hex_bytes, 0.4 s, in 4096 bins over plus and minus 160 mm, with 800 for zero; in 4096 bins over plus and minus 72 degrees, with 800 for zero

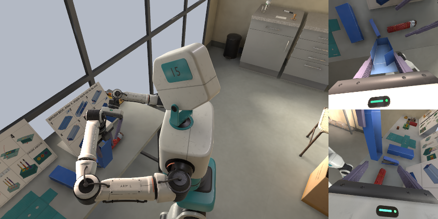R -344 982 810, -20 56 -81, -97 -1 23, 110. L -299 895 647, -2 100 7, 52 -5 85, 72. Base. Camera 1919, 0 69 73, 100 0 0

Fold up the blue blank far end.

7C66D75E28008008002327AF7517E27B28949A280E800800800
